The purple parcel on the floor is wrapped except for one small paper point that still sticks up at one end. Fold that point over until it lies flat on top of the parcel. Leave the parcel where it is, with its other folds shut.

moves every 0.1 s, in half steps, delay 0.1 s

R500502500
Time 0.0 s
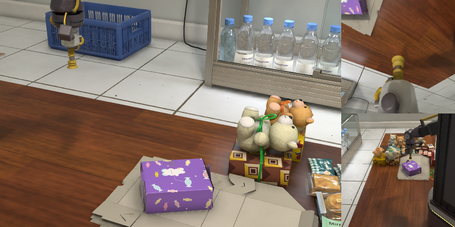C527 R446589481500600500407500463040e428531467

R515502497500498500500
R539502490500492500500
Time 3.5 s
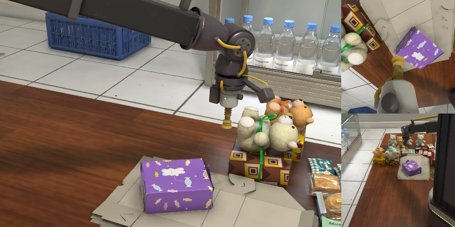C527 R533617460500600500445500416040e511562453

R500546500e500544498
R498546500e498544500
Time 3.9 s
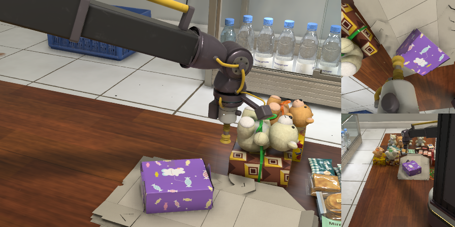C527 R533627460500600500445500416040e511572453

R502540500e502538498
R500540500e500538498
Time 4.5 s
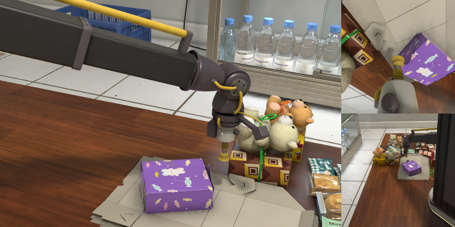C527 R533636460500600500445500416040e511580453

hold
hold
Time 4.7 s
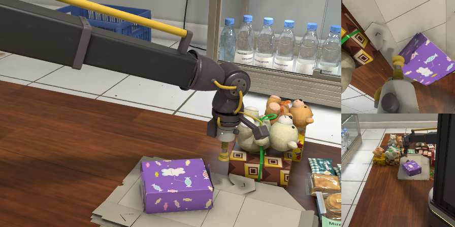C527 R533636460500600500445500416040e511580453

R495514503
R489526504
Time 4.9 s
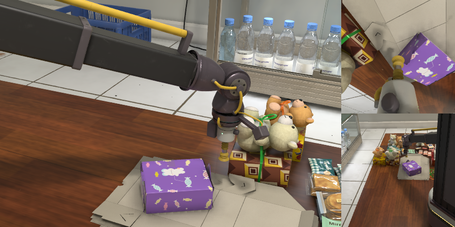C527 R533637460500600500445500416040e510581453

R485532503
R484528501
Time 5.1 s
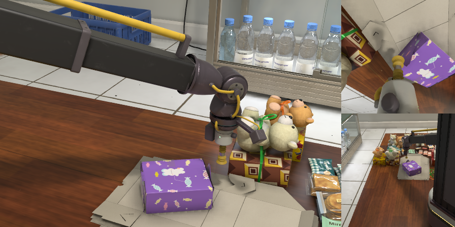C527 R531640461500600500445500416040e509584454

R482520500
R478512498
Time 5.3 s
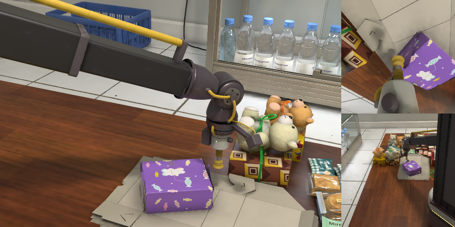C527 R529643461500600500445500416040e507586454

R474508497
R474508497
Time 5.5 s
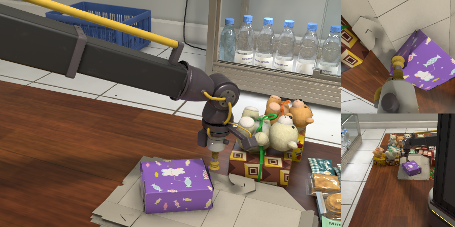C527 R527643460500600500445500416040e505586453

R480512496
R486514497
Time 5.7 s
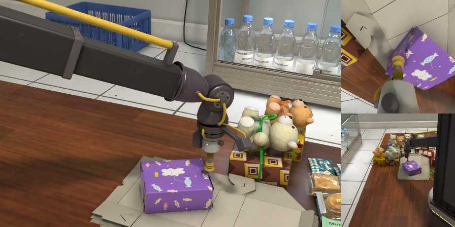C527 R524644460500600500445500416040e502587453

R492516498
R496516499
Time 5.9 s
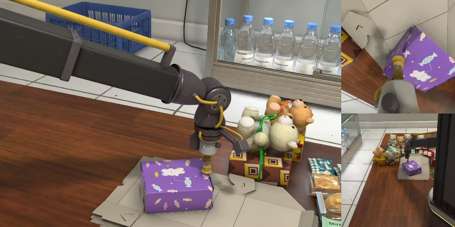C527 R523646460500600500445500416040e502588453

R500512500
R500506500
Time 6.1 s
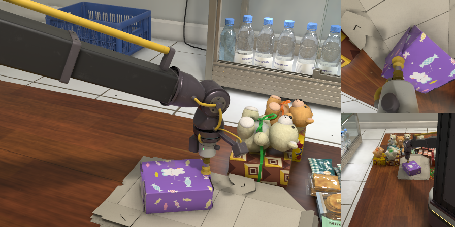C527 R523647460500600500445500416040e502589453

hold
hold
R500490500
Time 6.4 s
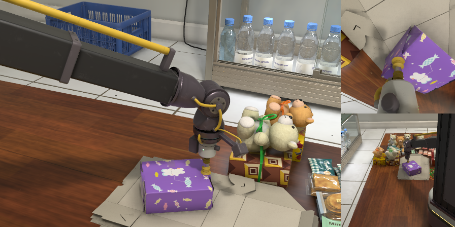C527 R523647460500600500445500416040e501589453

R500470500
R500442500
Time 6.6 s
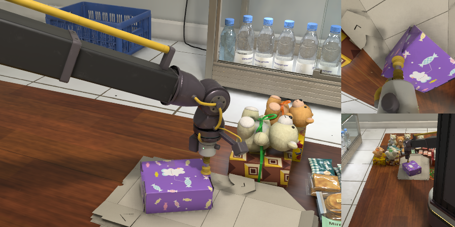C527 R523644460500600500445500416040e501587453

R500420500
R500410500
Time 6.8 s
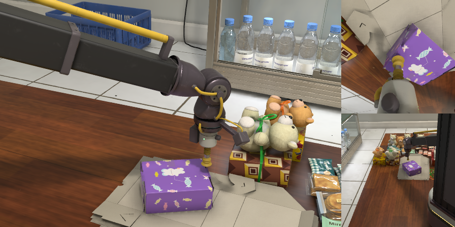C527 R523635460500600500445500416040e501579453

R500412500
R500430500
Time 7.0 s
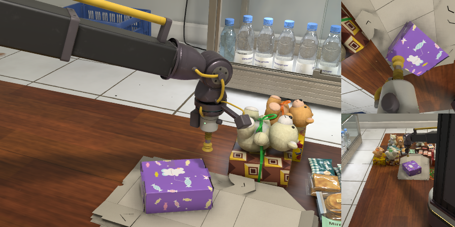C527 R523625460500600500445500416040e501570452

R500450500
R500474500
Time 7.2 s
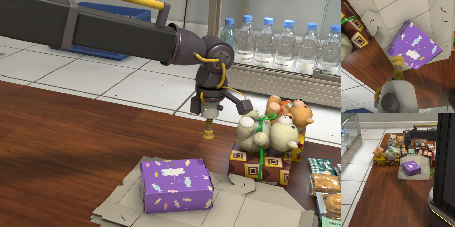C527 R523619460500600500445500416040e501565452

hold
hold
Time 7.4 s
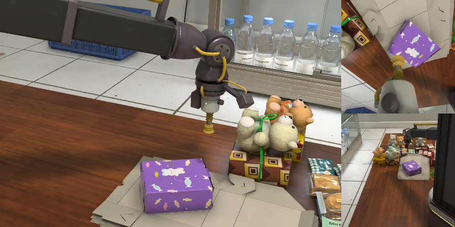C527 R523618460500600500445500416040e500564452

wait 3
R500504500
hold
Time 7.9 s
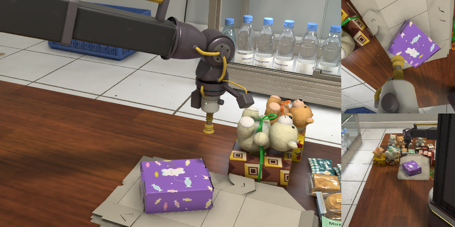C527 R523618460500600500445500416040e501564452

hold
hold
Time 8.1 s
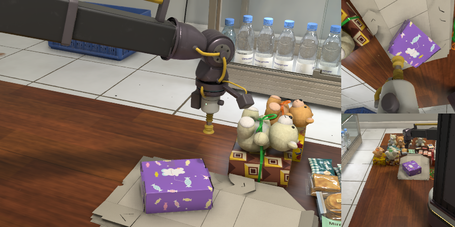C527 R523618460500600500445500416040e501564452

hold
hold
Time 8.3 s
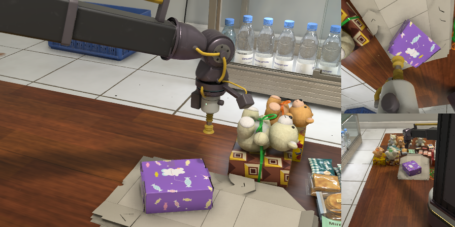C527 R523618460500600500445500416040e501564452

hold
hold
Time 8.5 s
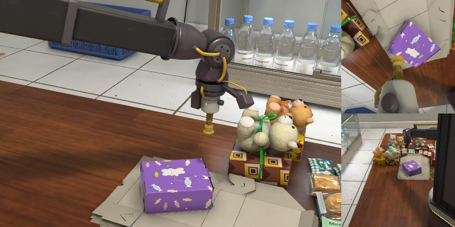C527 R523618460500600500445500416040e501564452

hold
hold
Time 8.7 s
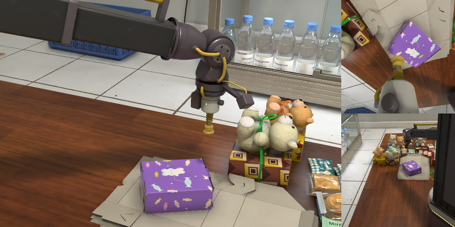C527 R523618460500600500445500416040e501564452

done
